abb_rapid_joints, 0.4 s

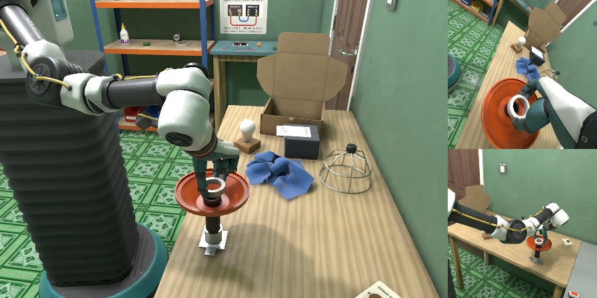R joints 41 41 53 67 -94 -79, 499 -488 167, 1 0 -100, 51 86 0, 48, tips 14 14 124, 24 78 125, 7 78 125, -10 43 56, -22 42 51. Torso joints 448. Base. Camera 496 -1055 574, 4 87 -49, 100 -6 -1
MoveAbsJ [41.1,40.8,53.0,66.7,-93.6,-78.8], vmax, fine, tool0;
g_MoveTo 48.4;
Set_thumb [14.1,14.3,124.1];
Set_index [23.7,77.7,125.5];
Set_middle [6.5,77.7,125.3];
Set_ring [-10.4,42.6,56.2];
Set_little [-22.0,41.6,50.7];
Set_torso [448.3];
Set_base [0.0,0.0,0.0];

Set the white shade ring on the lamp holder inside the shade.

MoveAbsJ [40.3,41.1,54.2,67.3,-93.6,-78.1], vmax, fine, tool0;
g_MoveTo 33.8;
Set_thumb [15.1,34.1,120.5];
Set_index [22.7,67.6,123.5];
Set_middle [6.3,68.5,123.2];
Set_ring [-10.6,42.8,56.1];
Set_little [-21.6,41.6,50.5];
Set_base [-0.1,-0.1,0.0];
